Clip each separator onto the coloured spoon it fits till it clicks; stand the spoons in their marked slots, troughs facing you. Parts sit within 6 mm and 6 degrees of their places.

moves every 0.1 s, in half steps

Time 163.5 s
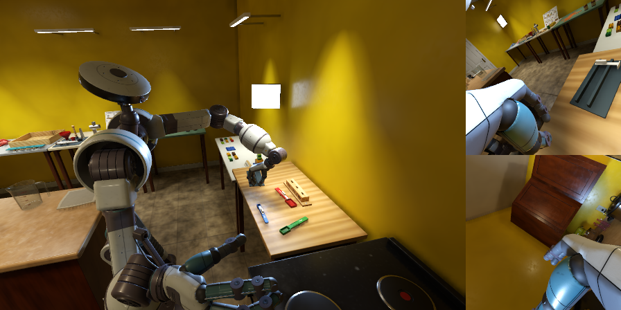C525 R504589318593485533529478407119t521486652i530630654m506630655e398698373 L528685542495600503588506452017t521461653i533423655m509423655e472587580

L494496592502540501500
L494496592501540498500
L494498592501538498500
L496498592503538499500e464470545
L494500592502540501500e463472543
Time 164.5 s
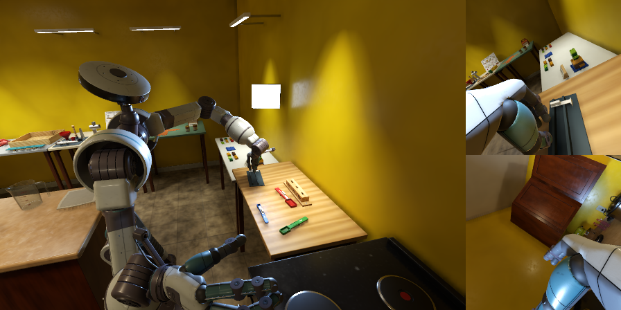C525 R504590318593485533529478407119t521486652i530630654m506630655e398698373 L526685586497600506539506408017t521461653i533423655m509423655e451577605

L496506592501540498500
L495508590501538498500e433506553
L495514585501536498500e431518552
L493518569501528498500e445518541
L498518549501520498500
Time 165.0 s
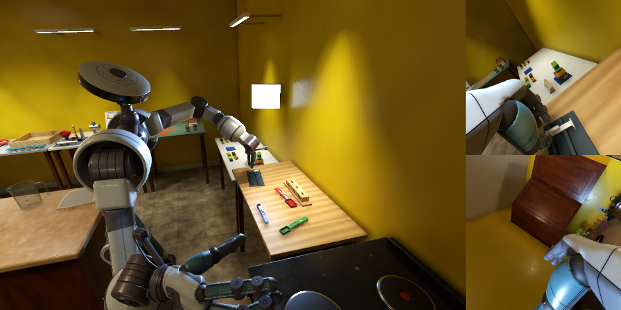C525 R503589318593485533529478407119t521486652i530630654m506630655e398698373 L524688609499600506507506400017t521461653i533423655m509423655e436579617

L500512524501512498500
hold
L500502500
hold
hold
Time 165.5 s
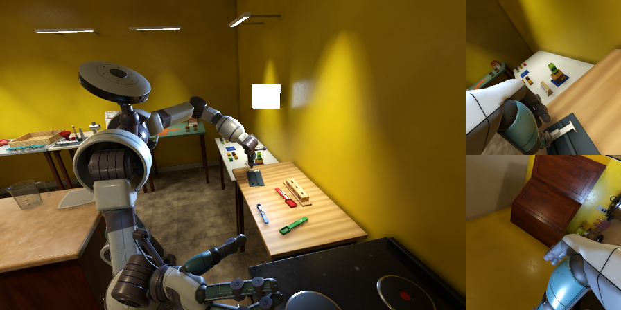C525 R504590317593485533529478407119t521486652i530630654m506630655e398698373 L525689611500600507504507400017t521461653i533423655m509423655e434579618

hold
L503514499500498500500
L505526498
L503534497
L502532501t500499500i500502500m500502500
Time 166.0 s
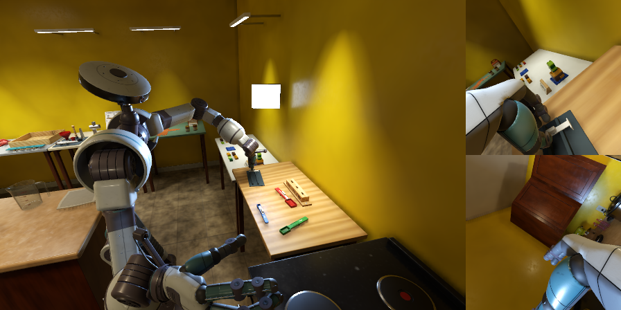C525 R504590317593485533529478407119t521486652i530630654m506630655e398698373 L525694611500600507505507400017t521461653i533423655m509423655e435582617

L500524500t500495500i500506500m500506500
L500514500e497518501
L500504500t500496500i500506500m500506500
Lt500496500i500506500m500506500
Lt500496500i500506500m500506500
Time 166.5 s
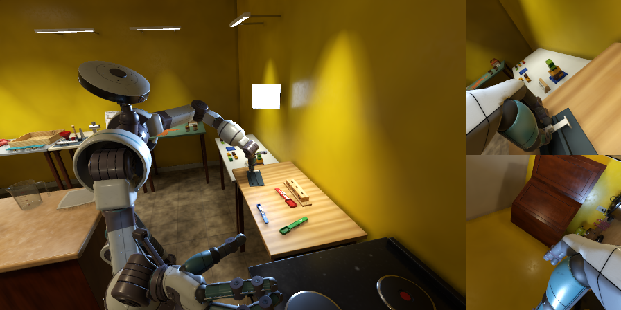C525 R504589318593485533529478407119t521486652i530630654m506630655e398697373 L525696611500600507505507400005t521456654i534431655m509431655e435585617

Lt500498499i500502499m500502499
Lt501491497i499504498m500503497
Lt502484495i498506497m499506496
Lt502483494i498507497m499507496
L502496495500496500500i498508497m499508497
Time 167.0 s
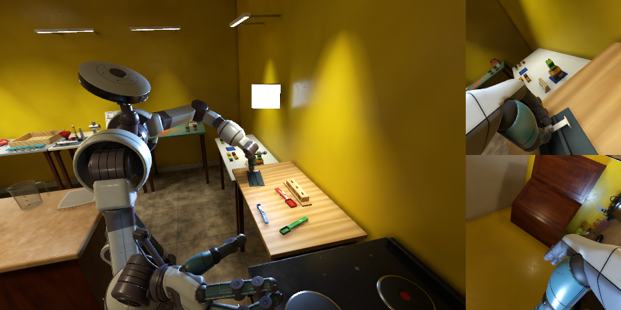C525 R504590318593485533529478407119t521486652i530630654m506630655e398697373 L525697611500600507505507400003t521454653i533431655m509431654e435585617

L504486486500490500500t502484495i499509497
L510478472498480499500
L514478458498470499500m499508496
L516484448498464499500
L518488445497460501500
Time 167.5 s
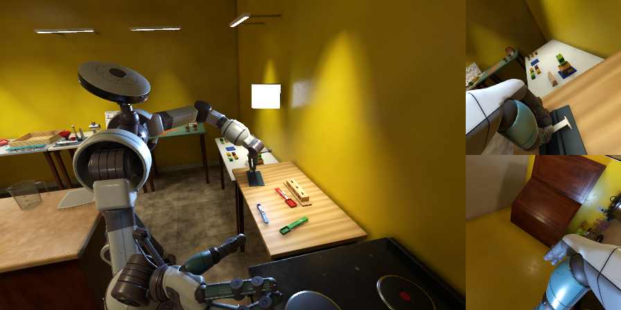C525 R504590317593485533529478407119t521486652i530630654m506630655e398697374 L528692602500600505527505404003t521455653i534432655m509432655e442585613

L520488445497460501500
L520490445497460501500
L517492446497460501500
L517494446496460498500
L518492445496460498500
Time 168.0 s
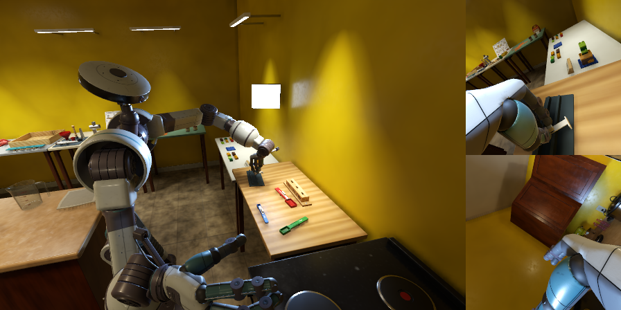C525 R504589317593485533529478407119t521486652i530630654m506630655e398698373 L533690588499600502559502419003t521455653i534432655m509432655e453589603

L516496444498460499500
L518496445498460499500e538512458
L519496447498460499500e539498456
L517494446496458498500e537492455
L518496445498460499500e531500459
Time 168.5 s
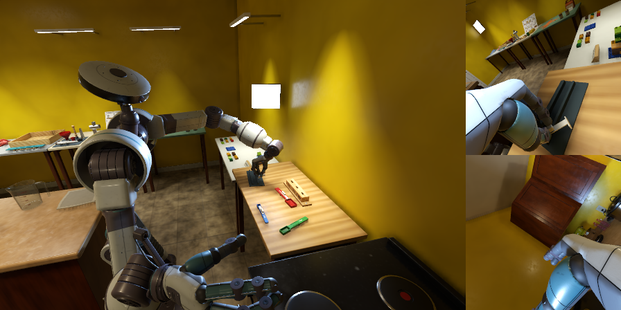C525 R504589317593485533529478407119t521486652i530630654m506630655e398698374 L537689574500600501584500446003t521455653i534432655m509432655e462591593

L518494445499460497500
L515500446498460499500
L517496446497460497500
L518498445497460497500
L517500446499460497500
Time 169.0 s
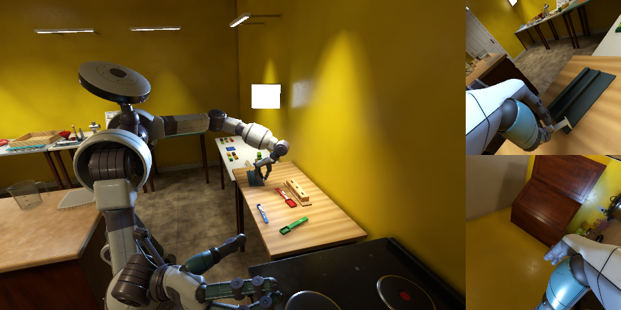C525 R504589318593485533529478407119t521486652i530630654m506630655e398698373 L541688560502600500598498478003t521455653i534432655m509432655e468595585

L518498445499460497500
L518498445499460497500
L516500444499460497500
L517498446499460497500
L517498446499460497500
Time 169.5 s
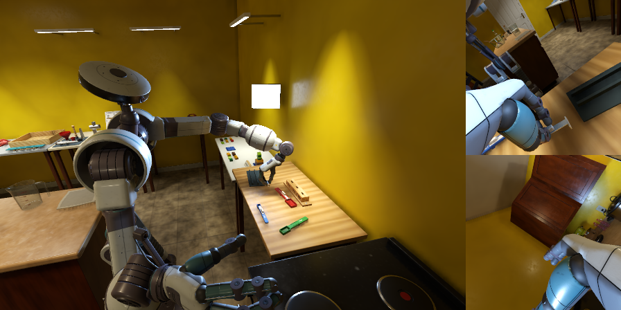C525 R504589317593485533529478407119t521486652i530630654m506630655e398698373 L546688546504600502599496514003t521455653i534432655m509432655e472598578

L517500446499460497500
L516500444499460497500
L517500446500460496500
L518500445500460496500
L518500445499460497500
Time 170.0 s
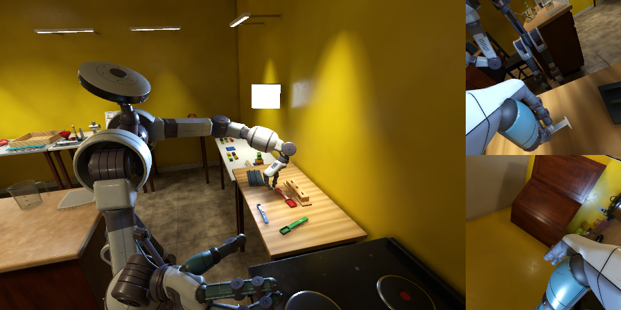C525 R504589318593485533529478407119t521486652i530630654m506630655e398698373 L550688532506600504588493547003t521455653i534432655m509432655e474601574

L516500444499460497500
L516500444501460498500
L517500446502460496500
L518502445502460496500
L517502446500460496500
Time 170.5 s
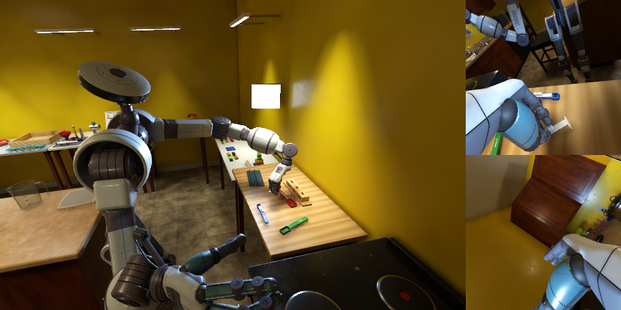C525 R504589318593485533529478407119t521486652i530630654m506630655e398698373 L555688517506600508566490575003t521455653i534432655m509432655e475603572

L518502445501460498500
L518500445501460498500
L517502442501460498500
L518502445502460496500
L517502446502460496500
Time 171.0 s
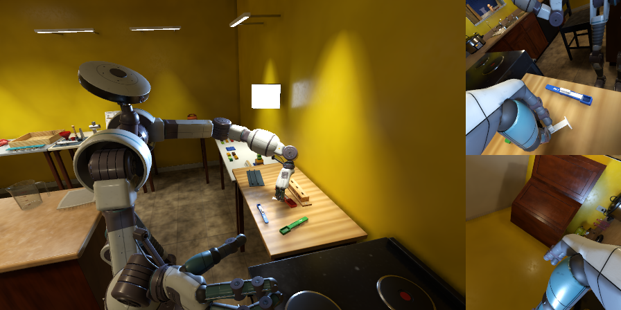C525 R504590317593485533529478407119t521486652i530630654m506630655e398698373 L559688503503599512535488593003t521455653i534432655m509432655e476603570

L517500446502460496500
L518502445501460498500
L520502445501460498500
L518504445503460499500
L518504445503460497500
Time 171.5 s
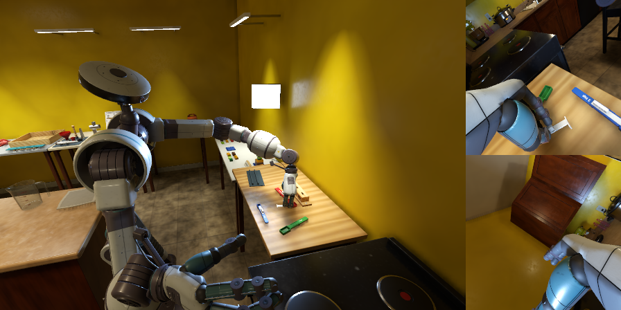C525 R504589318593485533529478407119t521486652i530630654m506630655e398698373 L563689489499599515500485599003t521455653i534432655m509432655e478602566

L518506445503460497500
L519506447503460499500
L520506445503460499500
L520506445503460499500
L518508445503462499500
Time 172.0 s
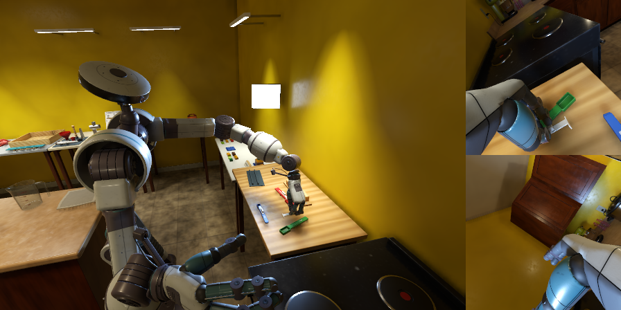C525 R504589318593485533529478407119t521486652i530630654m506630655e398698373 L568690475493598516466483592003t521455653i534432655m509432655e481598559

L518510449503462499500
L515510456501468498500t503483494i497509496
L510514467501476498500
L506512481501486498500
hold
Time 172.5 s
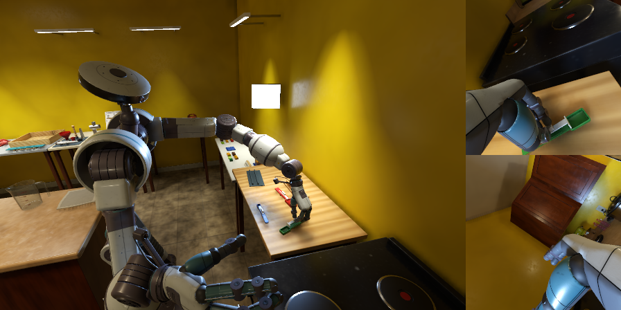C525 R504590317593485533529478407119t521486652i530630654m506630655e398698373 L571693466490598515447482583002t521454653i533432655m509432655e484595550

L502500501500498500500
hold
L500500500
hold
L495502498501504498500
L490504498503506499500
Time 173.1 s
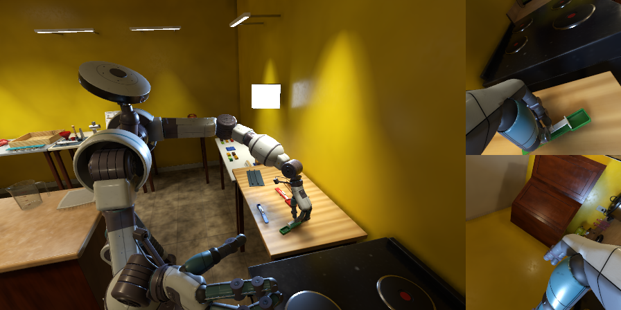C525 R504590317593485533529478407119t521486652i530630654m506630655e398698373 L571693466490598515447482583002t521454653i533432655m509432655e484595550

L492506499
hold
L502504496500502500500
L504506495
L504508495
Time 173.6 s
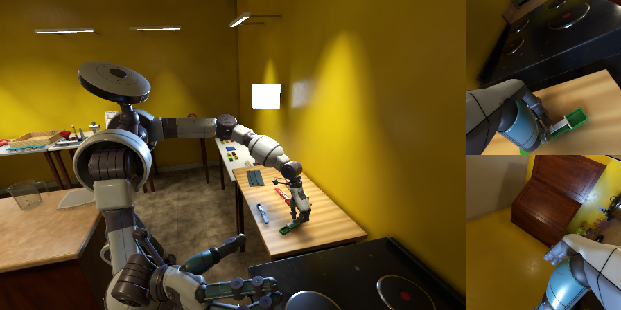C525 R504589318593485533529478407119t521486652i530630654m506630655e398698373 L570694466491598517449481584002t521454653i533432655m509432655e484596549

L504508495
L502508495498500499500
L502508496493500497500
L498506505484500491500
L494502513478500486500
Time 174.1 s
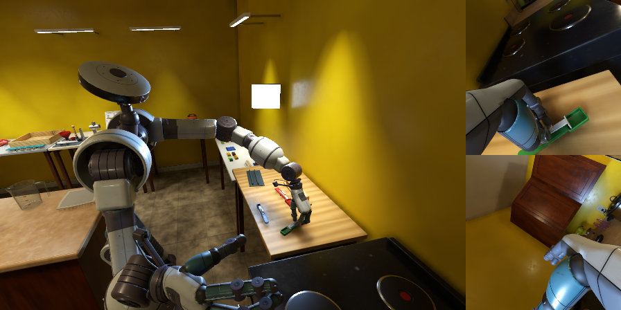C525 R504590317593485533529478407119t521486652i530630654m506630655e398698373 L571696464493599512449486585002t521454653i533432655m509432655e484598551

L492502518472500483500
L493500516472500483500
L494502513483500490500
hold
hold
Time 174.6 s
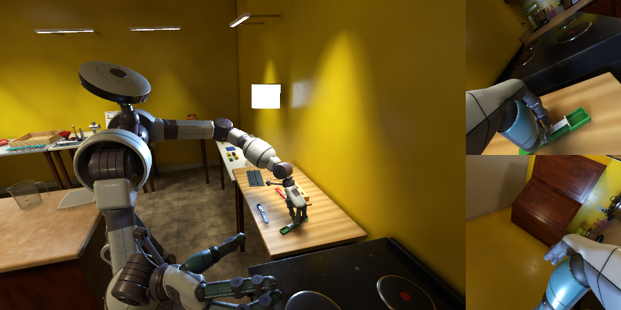C525 R503589318593485533529478407119t521486652i530630654m506630655e398698373 L570696467504600495448506585002t521454653i533432655m509432655e478604565

hold
Lt502484495i499509497m500507497
L501500503498498499500t503476491i498513495m500511495
L500504504t503472489i497515494m499512494
L500506504499498502500t503471488i497515494m498513493
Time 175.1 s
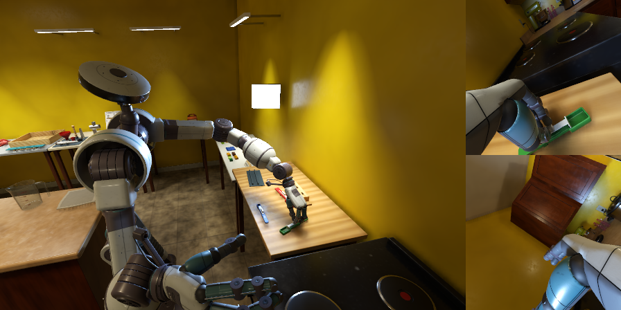C525 R504589318593485533529478407119t521486652i530630654m506630655e398698373 L570697467504600495448507585002t521454653i534432655m510432655e478605565

L500506500
L501504498m499514493
L500506500
L499508502
L500516500
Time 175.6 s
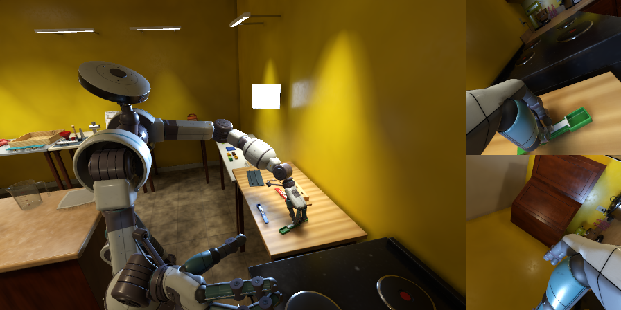C525 R504589317593485533529478407119t521486652i530630654m506630655e398698373 L570698467503600495447506585002t521454653i534433655m510432655e478605565

L500522500
L500526500
L499530502
hold
L500522500
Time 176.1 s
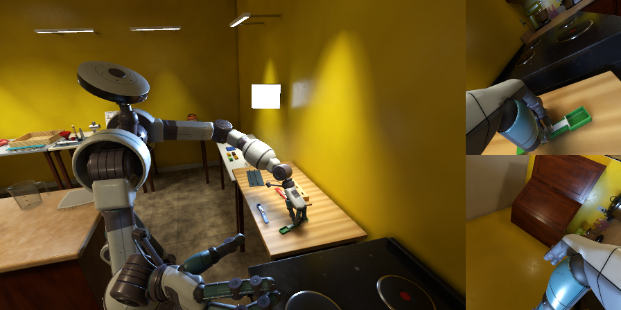C525 R503589318593485533529478407119t521486652i530630654m506630655e398697374 L570698467504600494447507585002t521454653i534433655m510432654e477606564

L500510500
L500502500
L500494500
L500488500
L500484500
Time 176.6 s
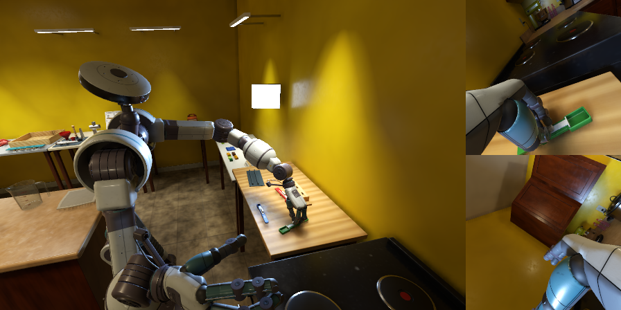C525 R504590317593485533529478407119t521486652i530630654m506630655e398698373 L570697467503600495447506585002t521454653i534433655m510432655e478605565

L500486500
hold
L500500500
hold
hold
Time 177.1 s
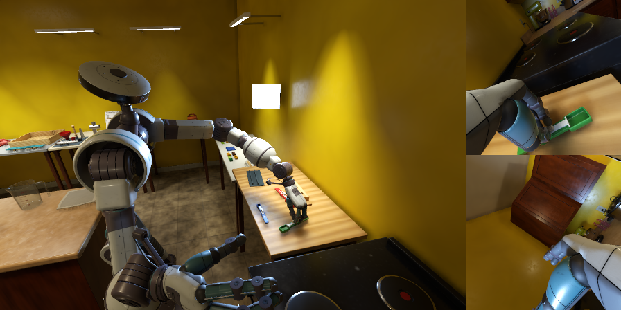C525 R504589318593485533529478407119t521486652i530630654m506630655e398698373 L570695467503600495447506585002t521454653i534433655m510431655e478604565

hold
L497508501t503475490i497513495m498513493
L500516500t502482494i498509497m498509496
L500518500t501494498i499503499m500503499
L500512500t500501500i499500500m501500500
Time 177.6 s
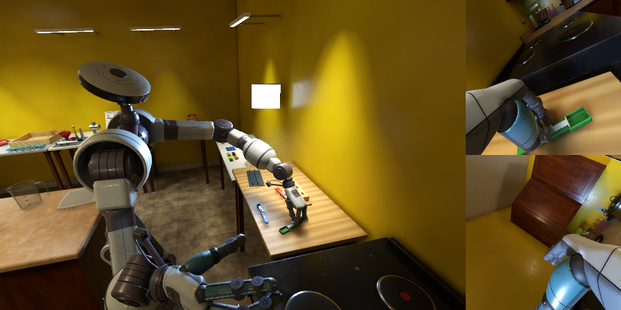C525 R504589318593485533529478407119t521486652i530630654m506630655e398698373 L570698467503600495447506585003t521455653i534432655m509431655e478605565

L500504500i500499500m501499500
hold
Lt500500499i500499500m500499500
L500504500t500502499i500497499m500497499
Lt500506500i500491499m499492499
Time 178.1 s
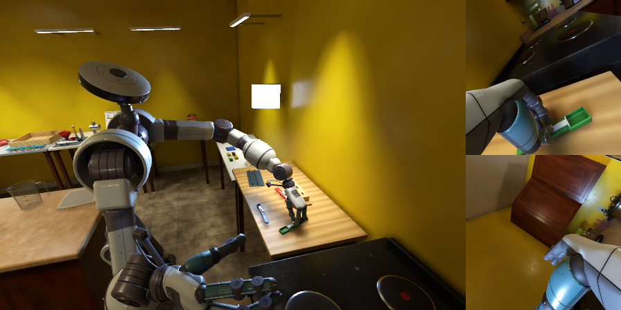C525 R504589318593485533529478407119t521486652i530630654m506630655e398698373 L570698468503600495447506585008t521457652i534429654m510428654e478606565

Lt500507500i500492499
Lt500504500i500495500m499496500
Rm500499500 Lt500500501i499499501
Ri497500500m500482500
Ri494500500m500450485
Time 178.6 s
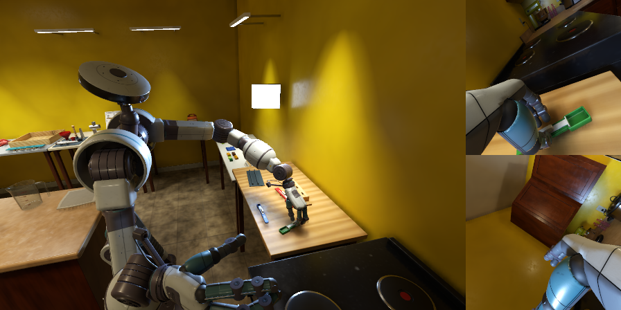C525 R504589318593485533529478407117t521486652i528629654m506619655e398698373 L570698467503600495447506585019t521462654i533423655m509423654e478606564

Ri493500499m502433457
Ri495500499m503447443
Rm503475456
hold
Rm500499493
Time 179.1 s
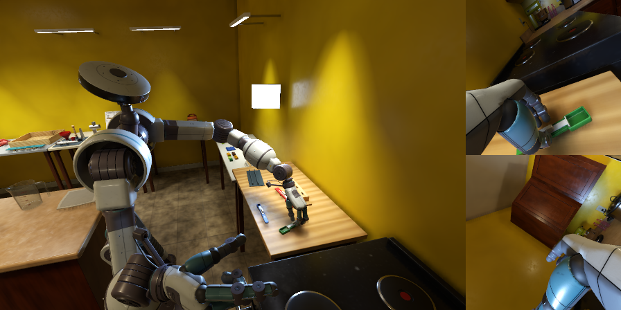C525 R504589318593485533529478407085t521486652i522629653m509554594e398698373 L570698467503600495447506585018t521461654i533423655m509423654e478606564

Rm500500498
Rt500502500i499491502 L499498502
Rt500505501i499488502 L496482509498498499500
Rt500508501i500486501 L493464521499496497500
Rt500509501i500488500 L485448548497492497500
Rt500510500i500489500 L476442573494490495500
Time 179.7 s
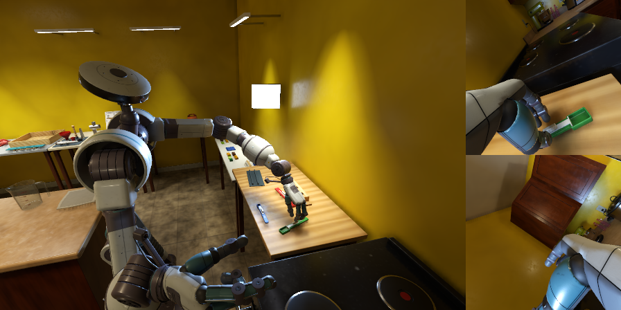C525 R504589317593485533529478407069t522494653i522613654m509554593e398698373 L569692472505600494445508583018t521461654i533423655m509423654e476600570

Rt500510500i500490500 L469444594491486496500
Rt500511500i500490500 L464448600491486496500
Rt500511500i500489500 L465454603491484496500
Rt500511500i500489500 L465456603492484494500
Rt500511500i501489500 L467460599492486494500e435450578
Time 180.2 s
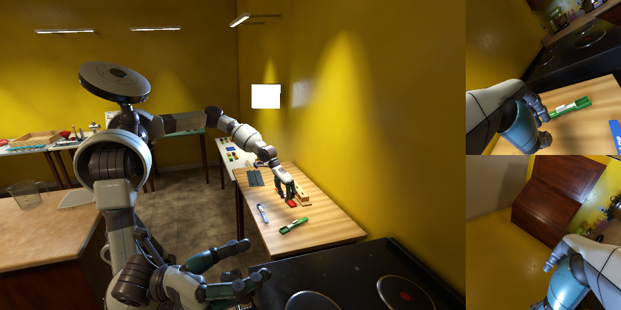C525 R504589318593485533529478407044t522511653i521596654m509554593e398698373 L561679496511599487435517574018t521461654i533423655m509423654e460590595

Rt499511500i500495500 L467466595494486495500e446416557
Rt499511500i500496500 L467466595494486495500e451396542
Rt500510500i500496500 L467466599492484492500e445402541
Rt501503500i501495500m500500499 L465466603492484492500e437418542
Rt501498500i500501500m499500500 L462470606494484495500e431438546
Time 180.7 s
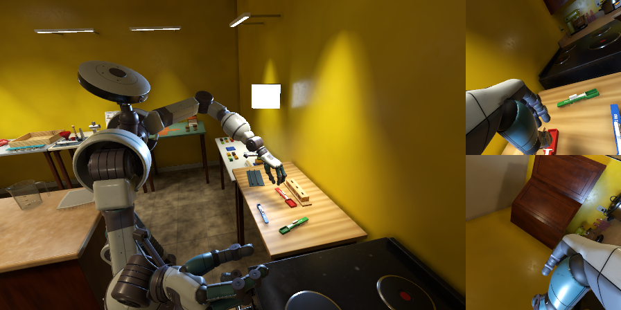C525 R504590317593485533529478407025t521526653i522588654m509554593e398697374 L552670521520596483428527564018t521461654i533423655m509423654e446567608

Rt500501500i500499500m499500500 L463466608494484493500e423456551
Rt500501500m500500501 L463470608494484493500e414480556
Rt501515497i502485497m501500498 L462470606492484492500e407498557
Rt500502500i500499500m501500500 L464466605493484490500e400508558
Rt500503500i500498500 L462472606495484491500e396520557
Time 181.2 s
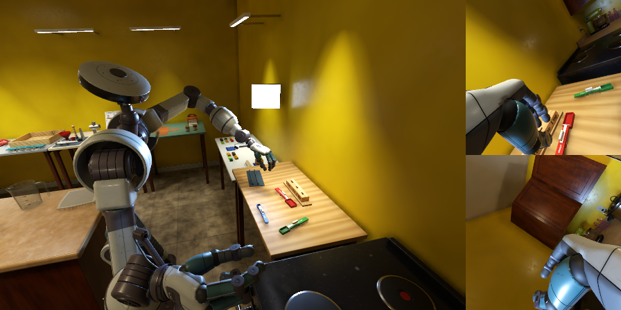C525 R504589318593485533529478407014t522533652i524580653m509554592e398697373 L544661548530593480422536551018t521461654i533423655m509423654e423562622

Rt499496501i499508501 L461474607495484491500e394528551
Ri499504501 L464470606495484491500e392532546
L464476606495484491500e392540542
L464472606495484491500e391544535
L463474608496484489500e389548529
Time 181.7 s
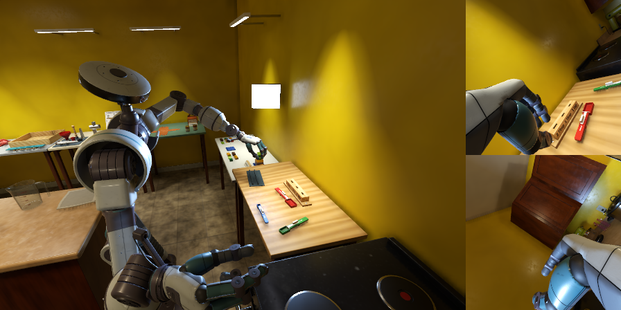C525 R504590317593485533529478407022t522529653i522587655m509554593e398697373 L535655575540590481418544538018t521461654i533423655m509423654e396571634

L463472608496484489500e394550523
L462478606496484489500e403552516
L464476606496484489500
L464470606496484489500
L462476606496484489500
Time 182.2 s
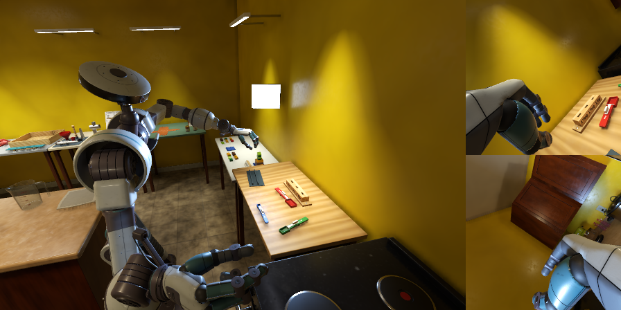C525 R504589318593485533529478407022t521529653i522587655m509554593e398698373 L526647602550585485419552525018t521461654i533423655m509423654e371583637

L464476606497482488500
L464478606499482488500
L465476603499484488500
L465478598499484488500
L468478593498486490500
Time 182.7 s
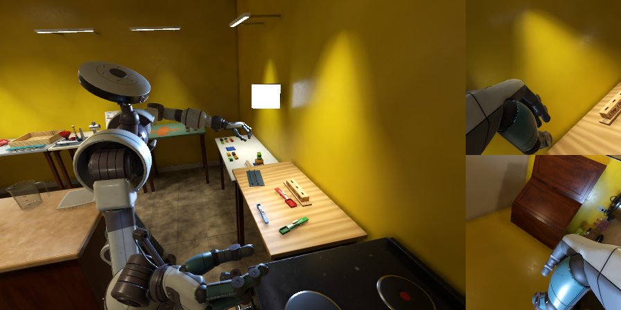C525 R504589318593485533529478407022t521529653i522587655m509554593e398698373 L517641629560579491421561512018t521461654i533423655m509423654e354588636

L469478594499484488500
L467476599499484488500
L464480606500482489500
L464476606500484489500
L469480589500486489500
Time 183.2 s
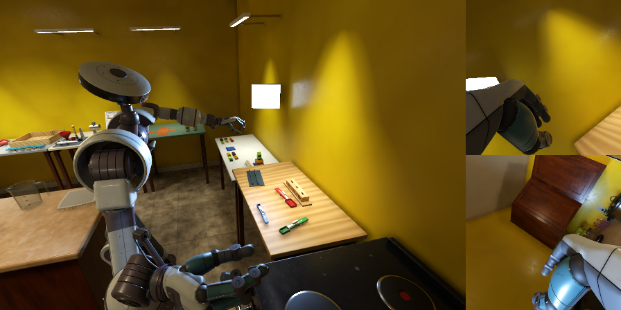C525 R504589318593485533529478407022t521529653i522587655m509554593e398698373 L509635654568574499426568501018t521461654i533423655m509423654e346586635

L476486568500488491500
L485492544500492496500
L496494520501496498500
L499498506
hold
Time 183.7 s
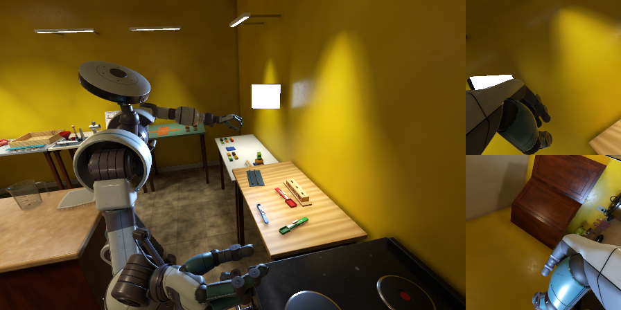C525 R504589317593485533529478407022t521529653i522587655m509554593e398698373 L505633665571571503429571497018t521461654i533423655m509423654e344586635

hold
hold
R502502501
R511506505502498501500
R525514509501496503500
R541522516503492503500e516500507
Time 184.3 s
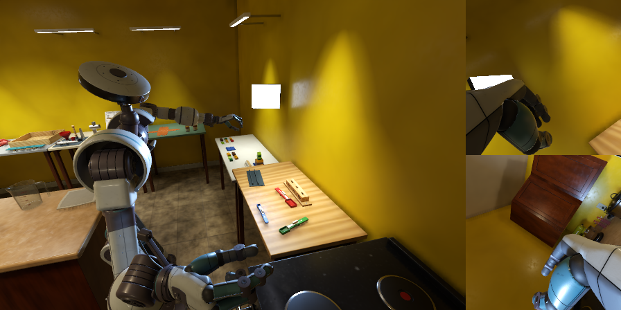C525 R507591319593486535531479407022t521529653i522587655m509554593e399698374 L505633665571571503429571497018t521461654i533423655m509423654e343586635

R557530523504490506500e524502511
R571538536506486507500e531502514
R584544546505484509500e535502515
R597550558504480511500e540502518
R609554575504478511500e547500518
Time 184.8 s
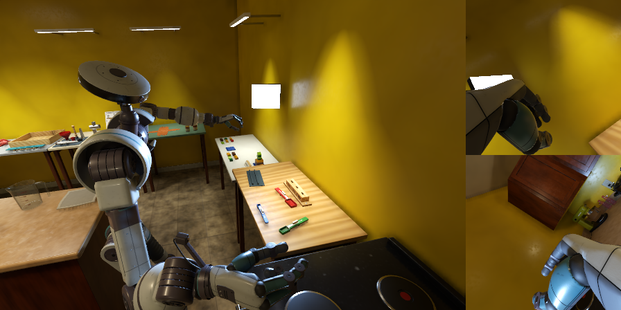C525 R524601329589489545543485411022t521529653i522587655m509554593e407698377 L505633665571571503429571497018t521461654i533423655m509423654e343586635

R619560592503474512500e549500522
R624562610501472513500e555498524
R629562629498470514500e558494526
R628566651498468514500e559494529
R626564670497466516500e562492532
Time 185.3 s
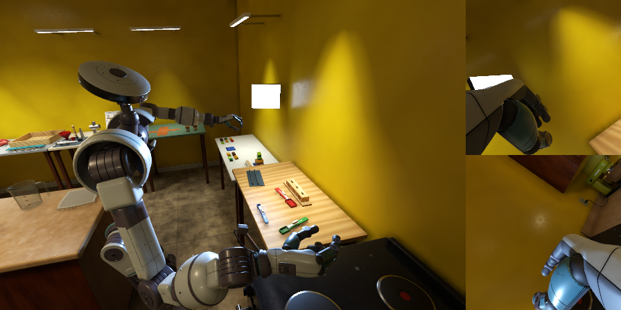C525 R558618363573499568568492427022t521529653i522587655m509554593e421697384 L505633665571571503429571497018t521461654i533423655m509423654e344586635

R618564688494462515500e566490534
R609560704491460516500
R597562716487460514500
R584558725485460513500
R565560733482460512500
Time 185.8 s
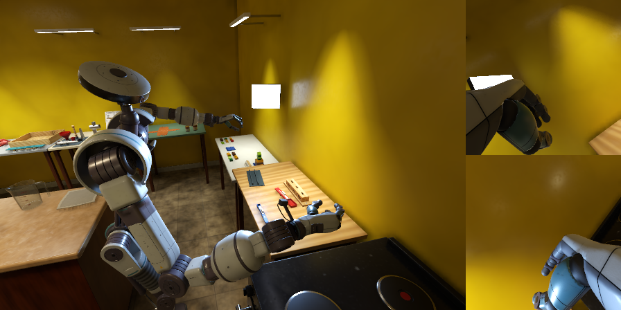C525 R582635417545513588589496455022t521529653i522587655m509554593e437694392 L505633665571571503429571497018t521461654i533423655m509423654e343586635

R549558734479460513500
R531558730478460510500
R517558722476462509500
R502562711475462506500e555474533
R491562697473464506500e554470526
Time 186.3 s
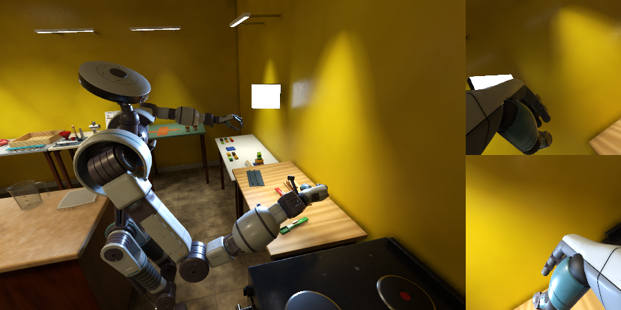C525 R587651474512534593599497488022t521529653i522587655m509554593e453688403 L505633665571571503429571497018t521461654i533423655m509423654e343586635

R479564679472466503500e549472524
R472562661472470503500e544472528
R468562641473472501500e541474525
R467558623476474500500e538474523
R468558606476476500500e534476522
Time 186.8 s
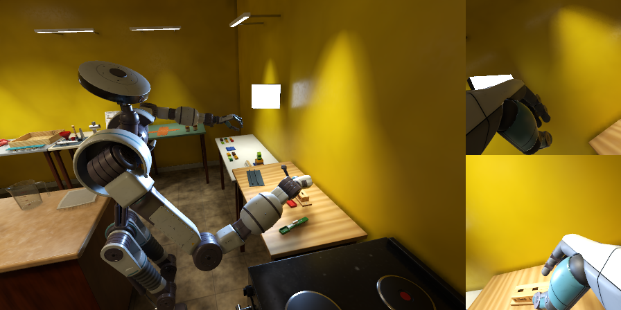C525 R578667511489554583599499513022t521529653i522587655m509554593e464681409 L505633665571571503429571497018t521461654i533423655m509423654e343586635

R470552587478480499500e529478519
R473546571480482500500e526482516
R476540555485486500500e520484513
R479532541487488499500e516488509
R487520529492492499500e512490508
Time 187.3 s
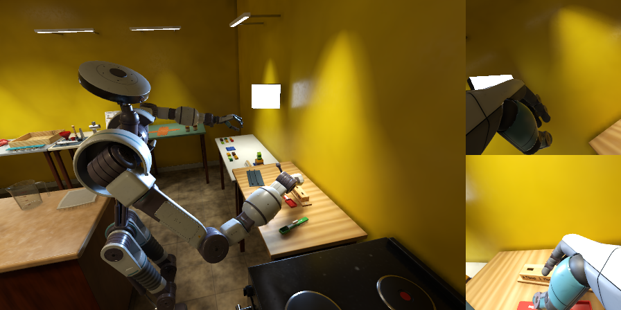C525 R572678526479566573596501527022t521529653i522587655m509554593e470677413 L505633665571571503429571497018t521461654i533423655m509423654e343586635

R490514517494494499500
R494510508
hold
hold
hold
R503514499e507494484
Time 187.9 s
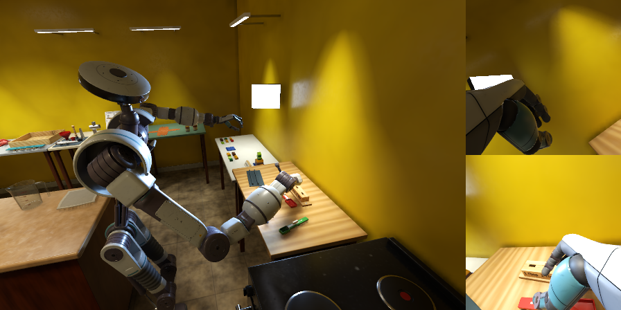C525 R571679527478567571596502528022t521529653i522587655m509554593e470676414 L505633665571571503429571497018t521461654i533423655m509423654e343586635

R503530499e510490472
R501550498e502498477
R501554498
R500552500
R500536500
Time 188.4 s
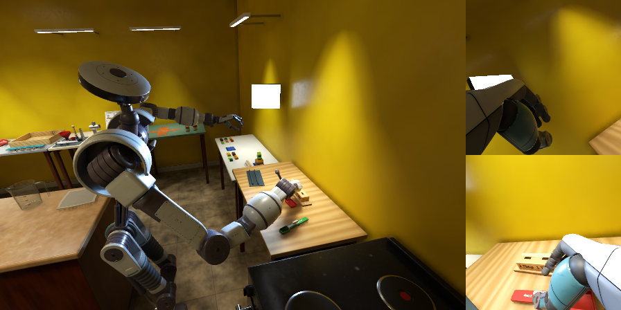C525 R571690527478567571596502528022t521529653i522587655m509554593e470676410 L505633665571571503429571497018t521461654i533423655m509423654e344586635

R499520502
hold
hold
hold
R502512496
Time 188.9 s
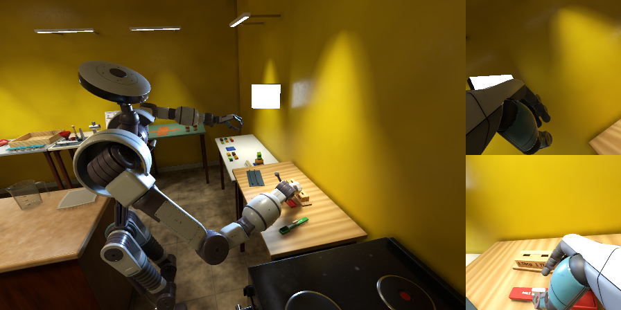C525 R571693527478567571596502528022t521529653i522587655m509554593e470677411 L505633665571571503429571497018t521461654i533423655m509423654e343586635

R500526496
R499534493
R500532496
R500526500
R498522505
